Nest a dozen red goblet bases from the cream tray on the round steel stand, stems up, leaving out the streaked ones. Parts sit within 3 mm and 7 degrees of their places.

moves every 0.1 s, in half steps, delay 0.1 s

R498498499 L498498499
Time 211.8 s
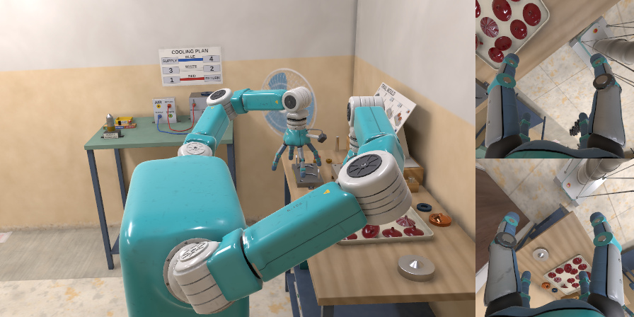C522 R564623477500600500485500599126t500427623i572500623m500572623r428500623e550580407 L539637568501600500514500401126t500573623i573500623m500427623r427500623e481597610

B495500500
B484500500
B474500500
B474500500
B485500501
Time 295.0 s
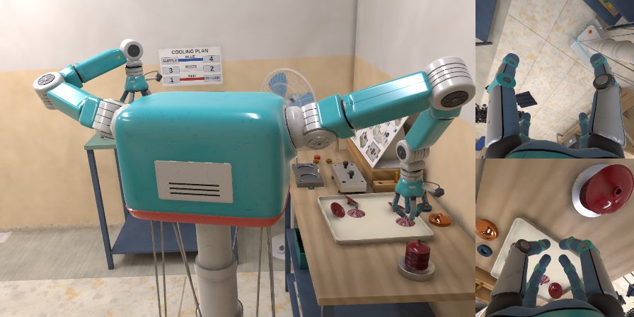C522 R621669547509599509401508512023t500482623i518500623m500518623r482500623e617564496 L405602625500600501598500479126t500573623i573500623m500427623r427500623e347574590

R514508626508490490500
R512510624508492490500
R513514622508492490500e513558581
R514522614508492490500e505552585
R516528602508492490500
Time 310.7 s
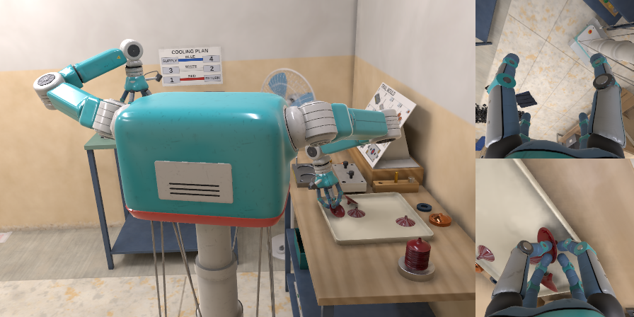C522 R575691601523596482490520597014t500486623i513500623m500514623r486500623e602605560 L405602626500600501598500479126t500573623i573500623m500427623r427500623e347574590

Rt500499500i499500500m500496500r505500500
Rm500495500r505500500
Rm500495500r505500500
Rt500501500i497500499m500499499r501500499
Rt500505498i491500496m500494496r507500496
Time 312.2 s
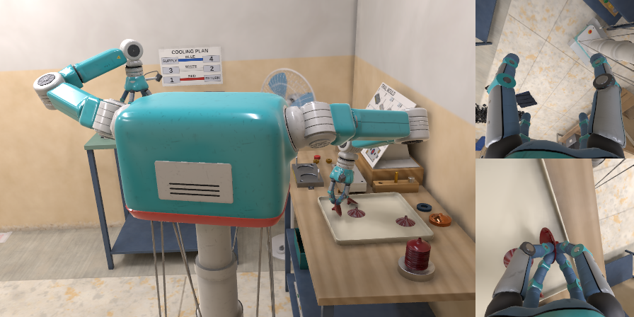C522 R577684592472595487449497586006t500489622i509500623m500508622r492500623e616600539 L405602626500600501598500479126t500573623i573500623m500427623r427500623e347574590

R520498439506466549500
R518500438506466549500
R518500438507466551500e500524477
R517502442507466551500e495530492
R515506448507466551500
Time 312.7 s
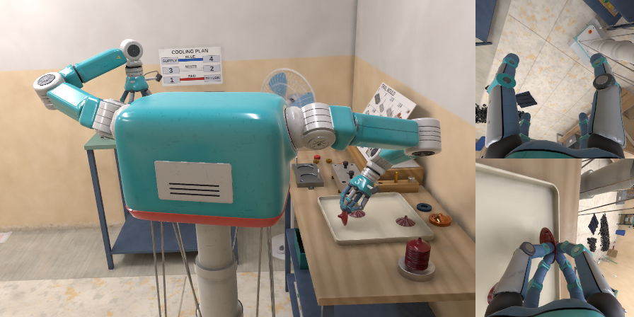C522 R582683574434571476434461564006t500489622i509500623m500508622r492500623e618606527 L405602626500600501598500479126t500573623i573500623m500427623r427500623e347574590

R512514455508466550500
R507516469506472543500
R502514484502480529500
R499510496503488516500t500505498i492501496m500493497r508501496
R501506498502494507500t500499500i499500500m500499500r501500500
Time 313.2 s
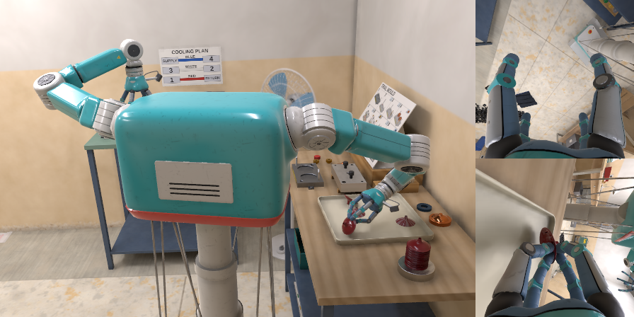C522 R585687565420544460441434547006t500489622i509500623m500508622r492500623e613618532 L405602626500600501598500479126t500573623i573500623m500427623r427500623e347574590

R501502498502498501500t500498500i501500500m500501500r499500500
R503498499504498495500t500497500i503500500m500503500r497500500
R504498499506500489500t500501499i500500499m500500499r500500499
R508500503508500484500t500499499i501500499m500501499r499500499
R512504502510500478500t500490500i512500500m500511500r487500500
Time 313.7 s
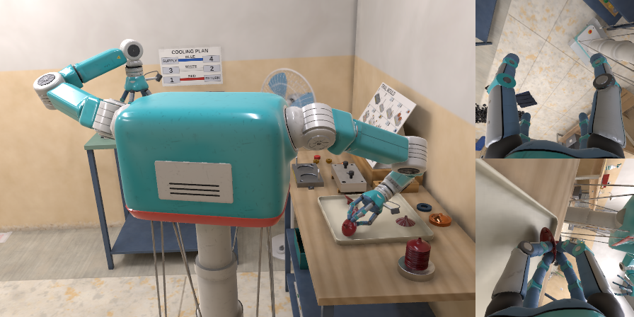C522 R585688565422548460438435543011t500486622i512500623m500510622r489500623e614617531 L405602626500600501598500479126t500573623i573500623m500427623r427500623e347574590

R513508505511500474500t500486501i515500500m500515501r483500500
R511510504512500472500t500490501i512500500m500513501r487500500
R510512502514500473500t500498501i505500501m500507501r494500501
R512514502515500471500i501500500m500502500r499500500
R516514504515500469500t500503499i495500499m500495499r505500499
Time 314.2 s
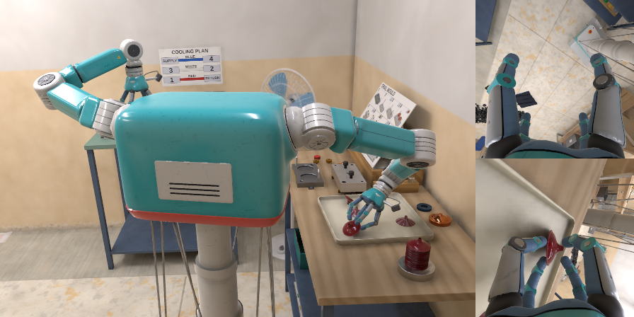C522 R589691567437570467423447535035t500475623i524500623m500524623r475500623e617610526 L405602626500600501598500479126t500573623i573500623m500427623r427500623e347574590

R521512506515500469500t500507497i488500496m500489496r512500496
R527508508515500469500t500508496i487500495m500488495r513500495e509470493
R521492508516500468500t500509496i487500494m500486494r513500494
R505464504517500464500t500498502i505500503m500505503r495500503
R485448495519500460500t500498504i505500505m500505505r496500505
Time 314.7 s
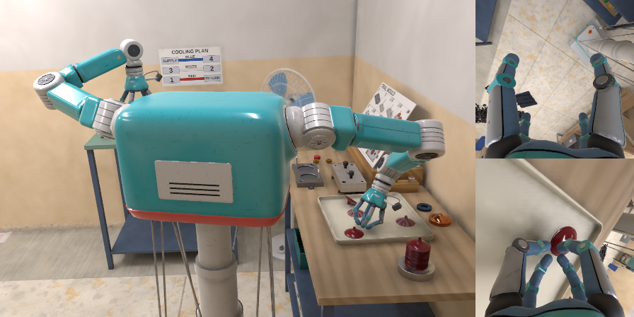C522 R595693569461590480410468529012t500485619i511500618m500511618r489500618e621599521 L406602626500600501598500479126t500573623i573500623m500427623r427500623e347574590

R472450488519500460500r495500505
R466460483518498462500t500498501i501500501m500501501r499500501
R463470484517498466500t500505498i493500497m500492497r507500497
R469480486514500473500t500502500i499500500m500499500r501500500
R482492491508502484500i501500501m500501501r499500501
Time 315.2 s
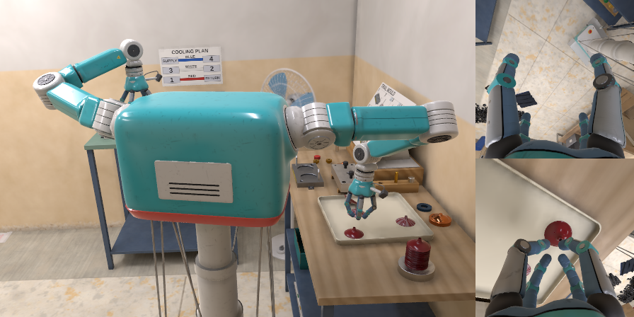C522 R588683567493600495403494525021t500482623i516500622m500516622r484500623e622590517 L405602625500600501598500479126t500573623i573500623m500427623r427500623e347574590

R491498495505502493500
R496500499501500498500
Rm500501500r499500500
hold
hold
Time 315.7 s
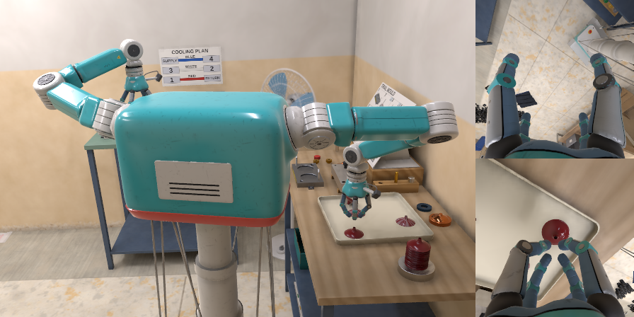C522 R586682566500600499403500525020t500483623i517500623m500516623r483500623e622590517 L405602626500600501598500479126t500573623i573500623m500427623r427500623e347574590

R501510498
R499524496
R499542496502500501500
R499550496
R499542496
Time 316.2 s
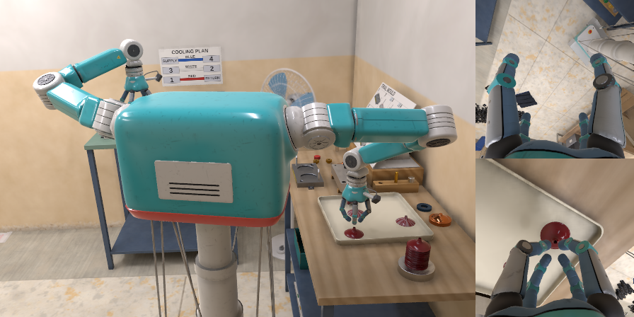C522 R586689565500600500403500525020t500483623i517500623m500517623r483500623e622596517 L405602626500600501598500479126t500573623i573500623m500427623r427500623e347573590

R499528497t500505500i495500500m500496500r504500500
R500512500m500495500r505500500
R500504500t500505500i494500500m500495500r505500500
Rt500502499i496500498m500498499r503500499
Rt500505497i491500495m500493496r508500496
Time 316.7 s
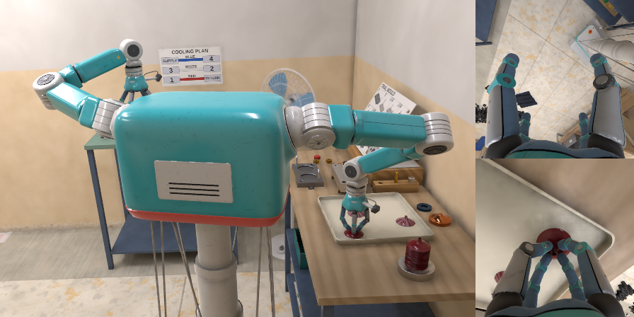C522 R586694565500600500403500525015t500487624i516500625m500515624r484500624e621598518 L405602625500600501598500479126t500573623i573500623m500427623r427500623e347573590

Rt500506496i489500494m500491495r510500495
hold
R501502498i491500496r508500496
R501484498m500496498
R502458494
R510422484i496500499r503500499
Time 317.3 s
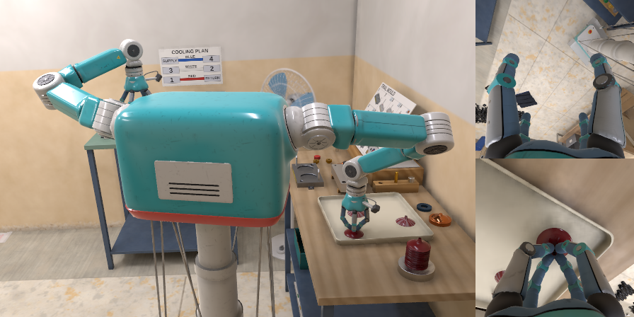C522 R586692565500600500403500525006t500490622i510500621m500509621r490500621e622595517 L406602626500600501598500479126t500573623i573500623m500427623r427500623e347574590

R519400466
R532404441500498500500
R547418417500496500500i496500498m500496498r504500498
R557440402t500504498i495500497m500495497r505500497
R561458392499498502500t500505498i493500496m500494497r506500497
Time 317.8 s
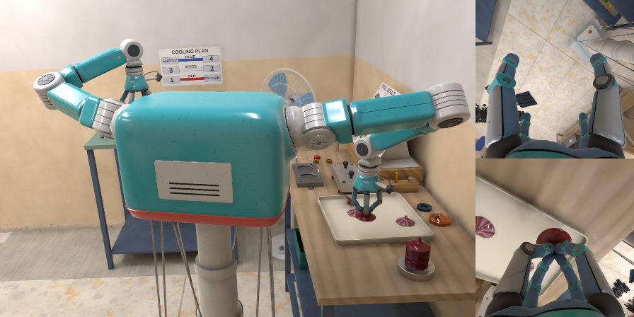C522 R595669550500600500403500523006t500490621i509500622m500509621r490500621e618566498 L406602626500600501598500479126t500573623i573500623m500427623r427500623e347573590

R562468388499498502500t500506497i492500495m500493496r507500496
R566474390500496500500m500492496r508500496e444416450
R565480392
R557486402500496500500m500493496
R542496426r507500496
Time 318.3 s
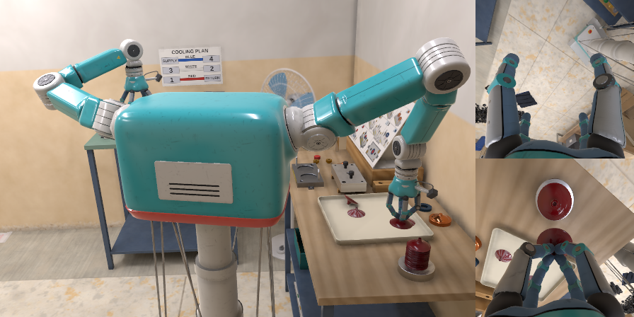C522 R611663524500600500402500522004t500490622i509500621m500508620r490500621e607547487 L405602625500600501598500479126t500573623i573500623m500427623r427500623e347574590

R527504455498498499500t500504497i495500497m500495497r505500497
R512508479t500503498i497500498m500497498r503500498
R502508494
hold
R500500500i496500498
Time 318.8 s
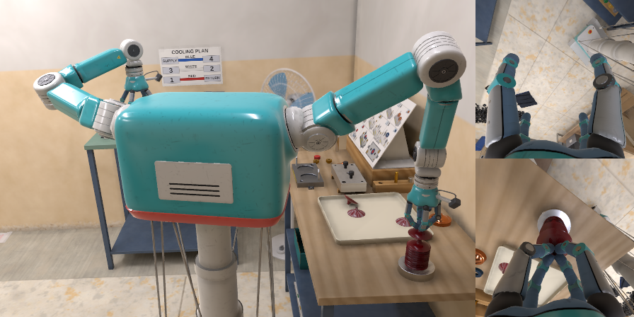C522 R617664513500600500402500520005t500490621i509500621m500508620r490500621e605544486 L405602625500600501598500479126t500573623i573500623m500427623r427500623e347574590

hold
hold
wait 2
R500512500502500501500
R500526500
R500528500
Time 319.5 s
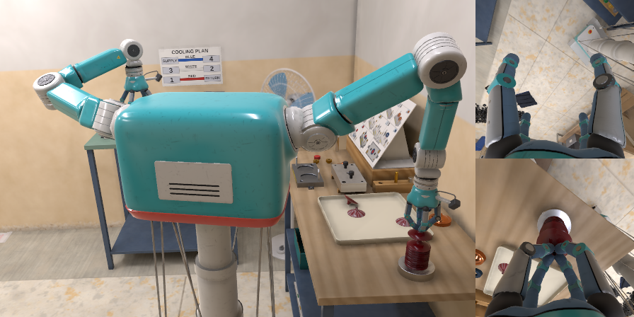C522 R617665513500600500402500520005t500490621i509500621m500508620r490500621e605545486 L405602625500600501598500479126t500573623i573500623m500427623r427500623e347574590

R500524500t500503499i497500499m500497499r502500499
R500514500t500501500i499500500m500499500r501500500
R501504498t500499500i501500500m500501500r499500500
R501500498t500498500i502500500m500502500r498500500
hold
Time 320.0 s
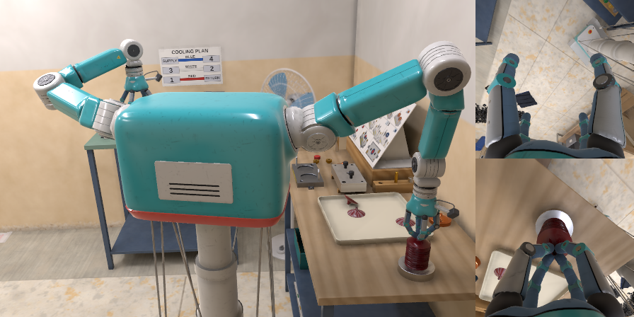C522 R618671513500600501402499520007t500489622i510500621m500509621r489500621e609550488 L405602625500600501598500479126t500573623i573500623m500427623r427500623e347574590

hold
Rt500498501i502500501m500503501r498500501
Rt500497500i504500501m500504501r497500501
Rt500496501m500505502r496500502
R500498500i504500501
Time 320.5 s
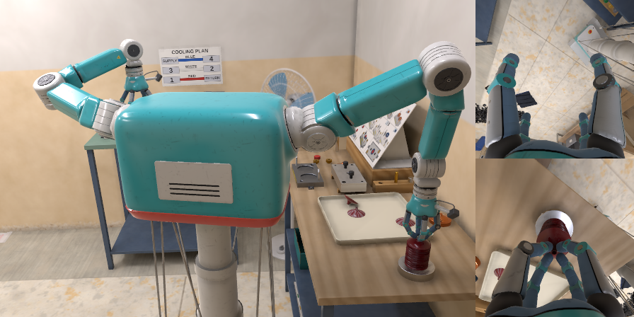C522 R618671513500600501402499520015t500485622i514500622m500514622r486500622e609550488 L405602625500600501598500479126t500573623i573500623m500427623r427500623e347574590

hold
Rm500502501
Rr499500500
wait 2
R500480500501500498500t500499500i502500500m500501500r498500500
R497466508t500498500m500502500
R486466544504502495500
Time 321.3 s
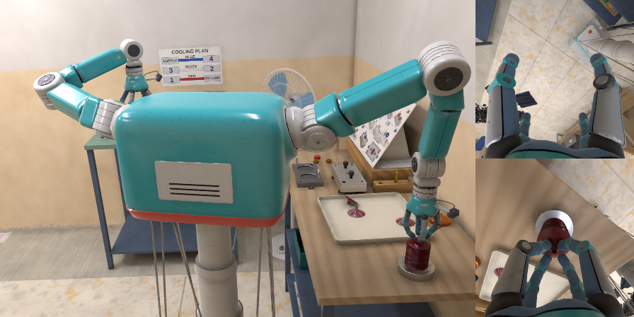C522 R618670513500600501402500520020t500484623i517500623m500517623r483500623e608549488 L406602625500600501598500479126t500573623i573500623m500427623r427500623e347574590

R474476582505506493500
R468490605503506492500
R464502617503506492500
R463508619505506491500
R463510619505506491500
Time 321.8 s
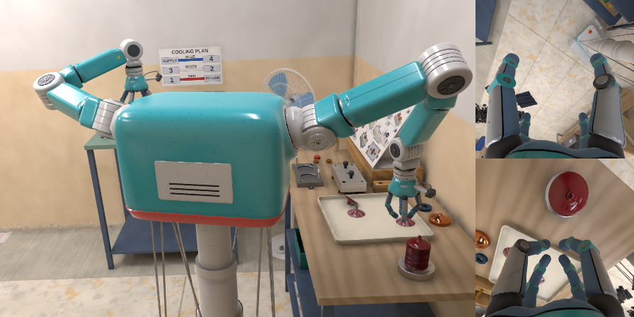C522 R611665535506600503403505524023t500482623i518500623m500518623r482500623e612553491 L405602626500600501598500479126t500573623i573500623m500427623r427500623e347574590

R464510617505506491500
R464510617505504493500
R462510616505504493500e524588585
R462508616503506491500
R463508614503506491500
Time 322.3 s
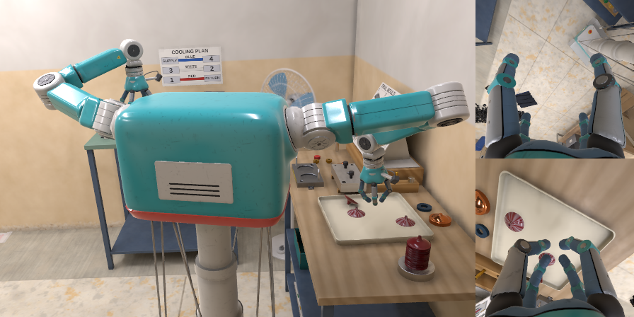C522 R600669567514599507405511529023t500482623i518500623m500518623r482500623e622578509 L406602625500600501598500479126t500573623i573500623m500427623r427500623e347574590

R463510614505504491500
R465512615505504491500
R465516615505504491500
R470524606505504493500
R477532594505504493500
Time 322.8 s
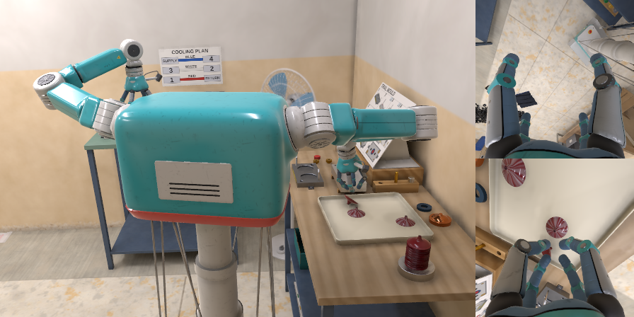C522 R590673603523597511408518535023t500482623i518500623m500518623r482500623e615600542 L405602626500600501598500479126t500573623i573500623m500427623r427500623e347574590

R488530562505502493500
R498524529
R503514510503502499500
R502506501
R500500500500500500500
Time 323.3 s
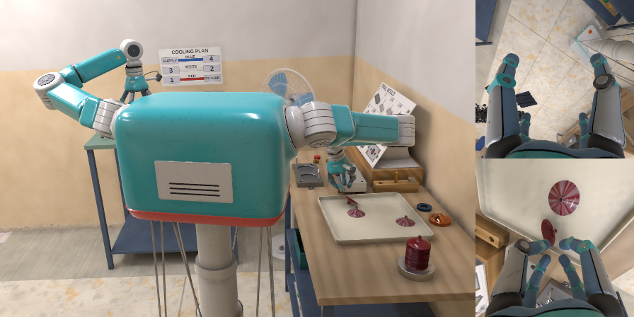C522 R588680615526596512409520537023t500482623i518500623m500518623r482500623e609606550 L405602626500600501598500479126t500573623i573500623m500427623r427500623e347574590

hold
hold
hold
hold
R503508499e499498504
R507520498
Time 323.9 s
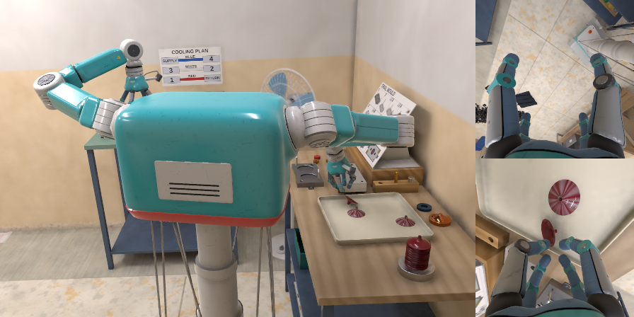C522 R588680615526596512409520537023t500482623i518500623m500518623r482500623e609606550 L405602626500600501598500479126t500573623i573500623m500427623r427500623e347574590

R511532500501498498500
R515542501
R511536500
R506522500t500504500i497500500m500496500r504500500
R504510501i496500500m500495500
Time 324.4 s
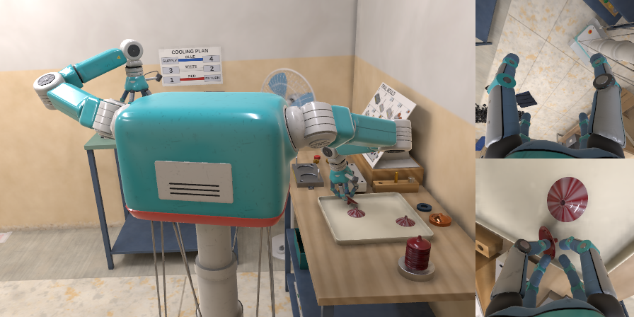C522 R591690615527595512409521537022t500482623i518500623m500518623r482500623e608610550 L405602626500600501598500479126t500573623i573500623m500427623r427500623e347574590

Rt500504500m500495500r505500500
Rt500504500i496500500m500495500r505500500
R499498497t500504500i496500500m500495500r505500500
Rt500504500i496500500m500495500r505500500
Rt500501500i498500500m500494500r505500500
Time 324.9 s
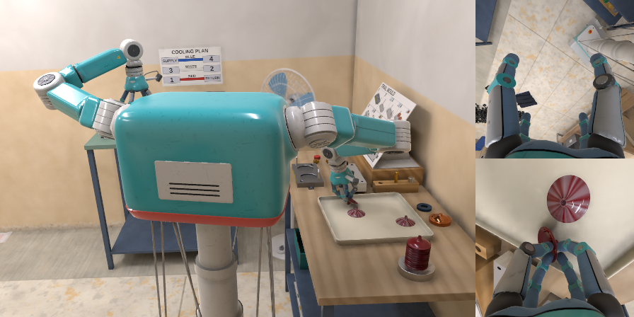C522 R591691615527595512409521537010t500488623i513500623m500511624r489500623e607611550 L405602626500600501598500479126t500573623i573500623m500427623r427500623e347574590

Rt500499500i501500500m500498500r505500500
Rm500499499r506500500
R501496498499500502500t500503499i496500499m500495498r503500498
R501484498497500509500t500507497i490500495m500488494r509500494
R503470499493500519500t500511494i484500492m500482490r515500490
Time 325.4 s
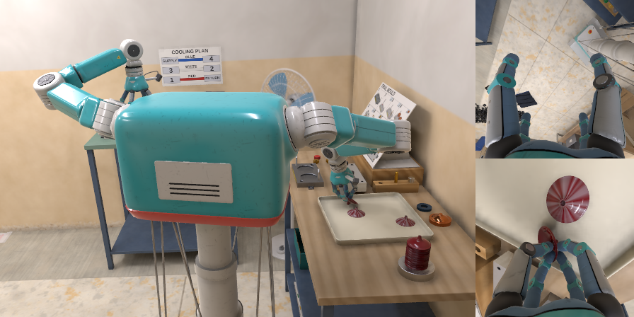C522 R591690615524596511409519536007t500489623i512500623m500509624r492500623e608610550 L405602626500600501598500479126t500573623i573500623m500427623r427500623e347574590

R502454490486498533500t500511494i483500491m500481489r517500489
R500444477478498547500
R497454454478498554500i485500492r516500490
R495470432478498556500r515500490
R492486412478496556500
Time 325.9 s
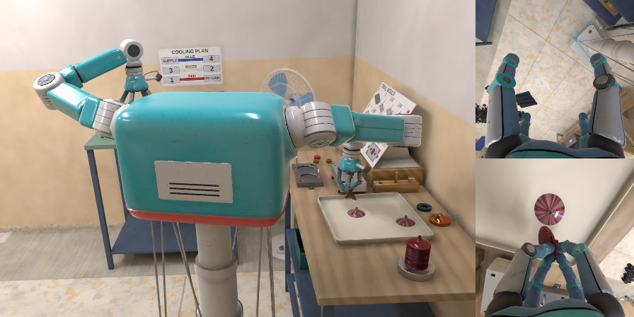C522 R590679605483598493407486534004t500490622i510500623m500508623r493500623e614604542 L405602626500600501598500479126t500573623i573500623m500427623r427500623e347574590

R487494402478496556500
R487498395478498556500
R488500398478498556500
R488502398478498556500
R488508404478498554500e499528468
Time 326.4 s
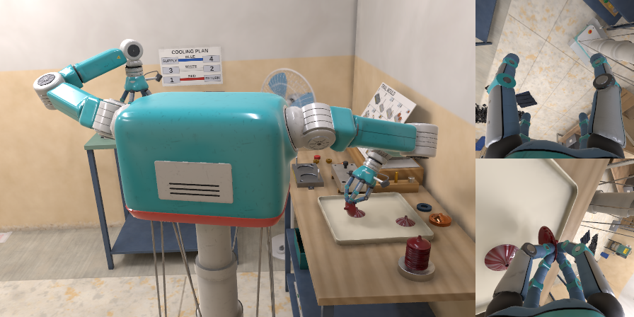C522 R586678577437573473423449539004t500490622i510500623m500508623r493500623e618608527 L405602626500600501598500479126t500573623i573500623m500427623r427500623e347574590

R491524424480496550500e488544491
R493540449482496543500
R496538475487498529500m499482489r514500492
R499528491492498516500t500507496i489500494m499486492r511500494
R499516497497498508500t500503499i496500498m500495498r504500498
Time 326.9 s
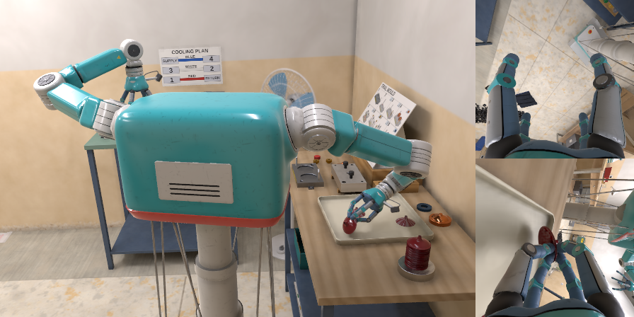C522 R585686565418543463443432546004t500490622i511500623m500508623r493500623e613621529 L406602626500600501598500479126t500573623i573500623m500427623r427500623e347574590

R499506497499500502500t500499500i501500500m500501500r499500500
R501500498501500496500t500498500i502500500m500502500r498500500
R503500499503500492500t500500499i499500499m500499499r500500499
R506500502505500485500t500499499i500500499m500500499r499500499
R509502503509500480500t500494500i506500500m500507499r492500500
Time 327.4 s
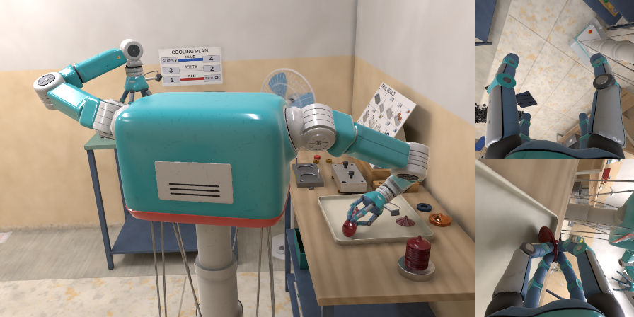C522 R585688565420548463440434545008t500488622i512500623m500510624r491500623e613620528 L405602626500600501598500479126t500573623i573500623m500427623r427500623e347574590

R511506504511500476500t500485500i514500500m500517499r483500500
R512508502511500474500t500485501i515500501m500518499r481500500
R512510502513500471500t500493500i507500500m500510500r489500500
R511512504513500471500i502500500m500503500r497500500
R513514505514500469500t500501500i498500500
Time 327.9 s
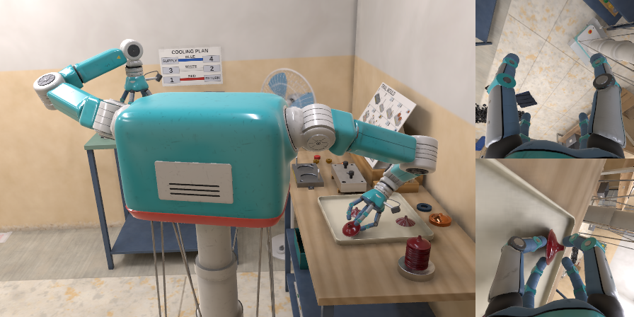C522 R589691567435570470425446538037t500475623i525500623m500525623r475500623e617614523 L405602626500600501598500479126t500573623i573500623m500427623r427500623e347574590

R518514504514500467500t500505499i492500498m500493498r508500498
R524510509515500469500t500501501i499500501m500499501r501500501
R526502510514500469500t500503499i496500498m500496499r504500499e509470493
R514478503515500465500t500501501i500500501m500500501r500500501e514448484
R497454497516500461500t500502499i496500499m500497499r503500499
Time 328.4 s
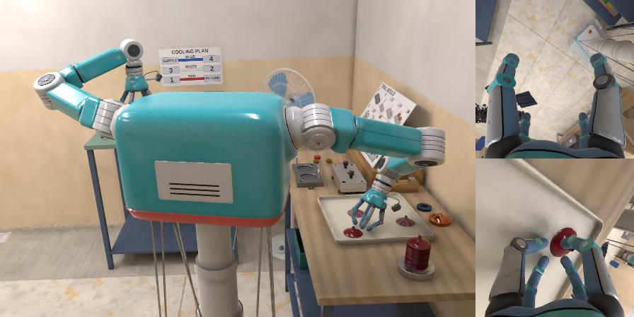C522 R595693569460590481411467531030t500478622i520500622m500522622r479500622e620604519 L406602626500600501598500479126t500573623i573500623m500427623r427500623e347574590

R478448490517500459500t500505498i492500497m500492497r508500497
R467454486519500460500t500504501i497500501m500497501r503500501
R463464484517500464500t500502501
R465474485514500469500t500502501i501500502m500500502r500500502
R476488491510500478500t500503499i495500499m500495499r505500499
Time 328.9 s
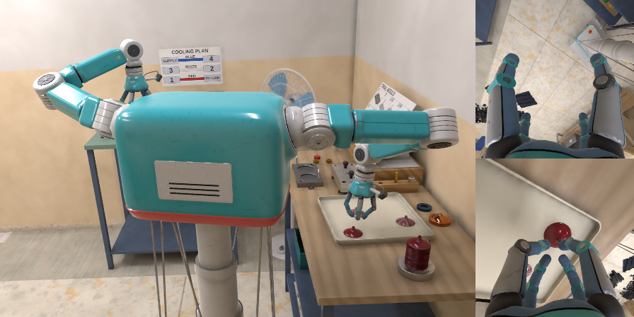C522 R588683567492600496404493528023t500482623i517500623m500518623r482500623e622593514 L405602625500600501598500479126t500573623i573500623m500427623r427500623e347574590

R487496495505500487500t500501500i499500500m500498500r501500500
Rt500503499i494500498m500494498r506500498
Rt500499501i502500501m500501501r498500501
hold
R499498497r497500501
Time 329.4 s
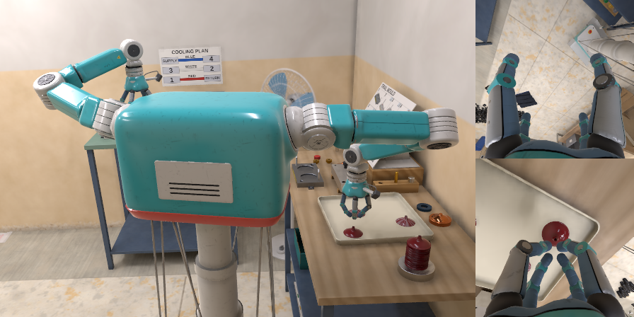C522 R586682566500600499404500528018t500484623i515500623m500515623r485500623e622594514 L405602626500600501598500479126t500573623i573500623m500427623r427500623e347574590

R499500497
R498510499502500501500i501500500m500501500
R498524499
R498540499
R498550499
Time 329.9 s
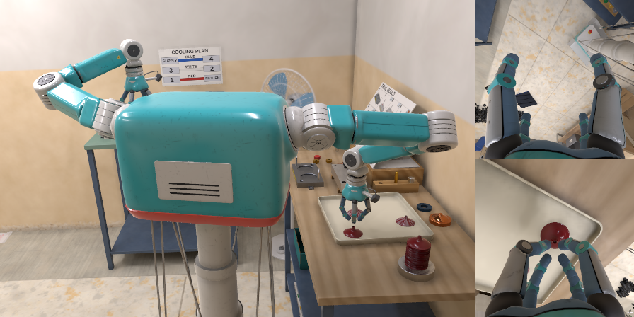C522 R586686566500600500404500528020t500483623i516500623m500516623r483500623e622595514 L405602625500600501598500479126t500573623i573500623m500427623r427500623e347574590

R498542499
R498526499t500505500i496500500m500496500r504500500
R498514499i495500500m500495500r505500500
Rt500505500i495500500m500495500r505500500
R501504498t500502499i498500499m500498499r502500499
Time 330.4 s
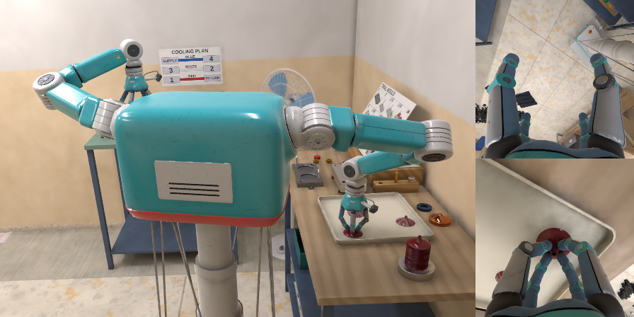C522 R585694566500600500404500528015t500486624i516500624m500514624r484500624e621602516 L405602625500600501598500479126t500573623i573500623m500427623r427500623e347574590

Rt500505497i493500496m500494496r507500496
Rt500507496i490500495m500491495r510500495
hold
R501502498
R501488498
R501466498
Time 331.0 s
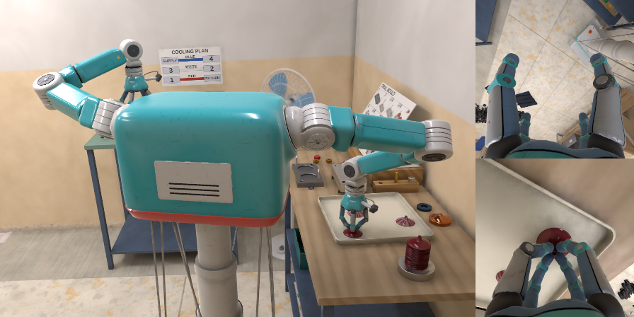C522 R585694566500600500404500528006t500489622i511500622m500509621r489500621e621602516 L405602625500600501598500479126t500573623i573500623m500427623r427500623e347574590

R505434493502500501500i496500498r503500498
R509412480
R521406459500498500500
R535412438500496500500
R546430421t500504498i496500498m500495497r504500498
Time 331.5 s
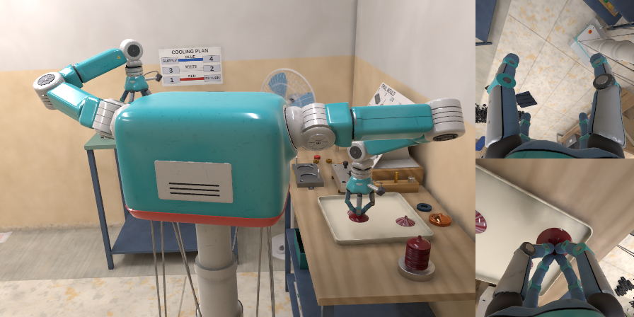C522 R590672558500600501404500527006t500490622i510500621m500509621r490500621e622579505 L405602626500600501598500479126t500573623i573500623m500427623r427500623e347574590

R550448410500496500500i495500497m500493496r506500497
R555462403t500506497i493500497m500492496r507500497
R557472402499496502500i492500496m500491495r508500496
R560476400497496501500
R559478402498496499500t500505497i494500497m500494496r505500497e452432474
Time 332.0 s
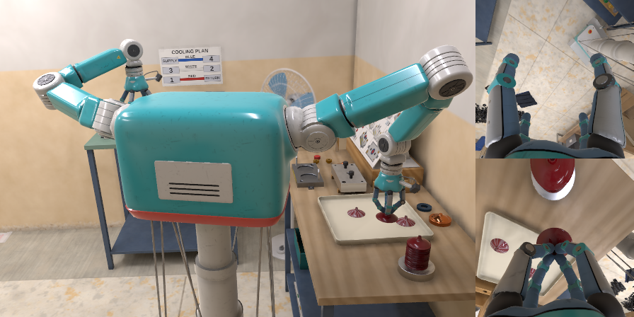C522 R606663532499600500403499523005t500490622i509500621m500508620r491500621e609549492 L405602625500600501598500479126t500573623i573500623m500427623r427500623e347574590

R555484407500496500500t500504498i497500498m500496498r503500499e460452477
R550490414500494500500
R535498438
R521506465m500495497
R508508484
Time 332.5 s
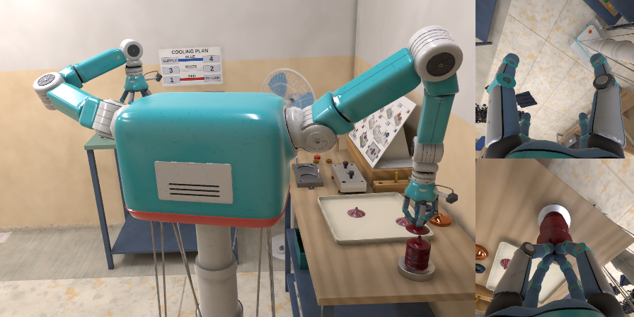C522 R617661514500600500402499521005t500490622i510500621m500508621r491500621e603541488 L405602625500600501598500479126t500573623i573500623m500427623r427500623e347574590

R501506496
R499504497
hold
hold
R500498500
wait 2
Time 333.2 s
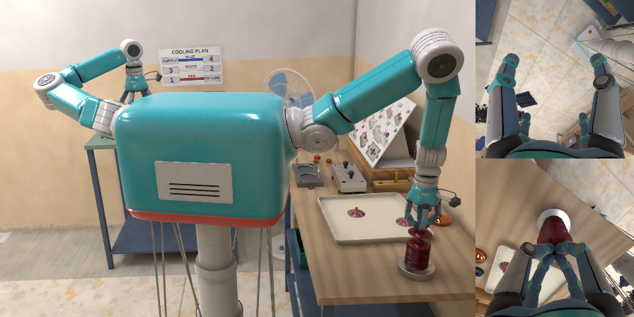C522 R617663513499600500402499520005t500490622i510500621m500508621r491500621e604542488 L405602625500600501598500479126t500573623i573500623m500427623r427500623e347574590

R502510501
R502522501502498501500
R502526501
R500522500t500503498i498500499m500496498r503500498
R498514499t500501500i499500500m500499500r501500500
